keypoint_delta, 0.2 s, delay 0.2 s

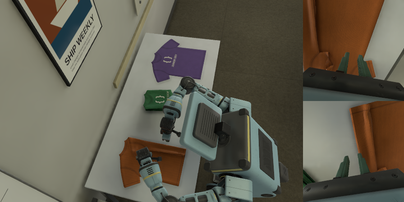R -46 1551 716, -1 100 0, -25 -1 -97, 25. L -181 1550 526, 1 100 0, -26 1 -97, 25. Base. Camera 1638, -9 83 55, 99 10 0

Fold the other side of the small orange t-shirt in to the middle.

R536509421500501500500500500 L423508491497501500497501500 B500500500
